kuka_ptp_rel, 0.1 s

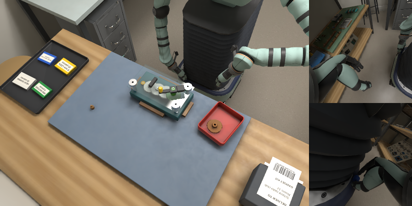R joints 23 16 -55 38 121 -34 -96, 216 -112 261, -28 10 -95, 33 94 0, 13, tips 13 21 105, 13 57 105, 5 37 63. L joints 44 72 -59 132 71 -68 66, 354 190 614, -43 0 -90, -79 48 38, 40, tips 13 -13 105, 18 -65 105, 3 -65 105. Torso joints 97. Base. Camera 1033 348 1558, -37 -34 -86, -55 83 -10

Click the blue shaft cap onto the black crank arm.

R: GRIP(5.3)
R: SET_thumb({thumb_x 0.0, thumb_y 1.0, thumb_z 0.0})
R: SET_index({index_x 0.0, index_y -1.0, index_z 0.0})
L: GRIP(40.5)
